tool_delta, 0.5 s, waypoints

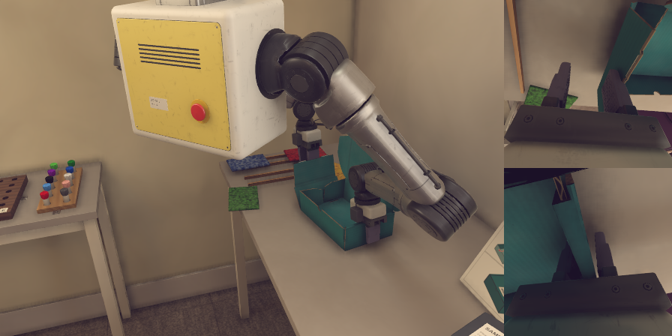R 285 740 1049, 7 99 -16, 40 -17 -90, 21. L 152 639 1356, 6 99 -12, 40 -14 -91, 45. Base. Camera 1565, -3 44 90, 100 6 0

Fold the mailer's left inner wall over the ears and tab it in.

R500500502500500500500 L500553495510499500510 B500500500
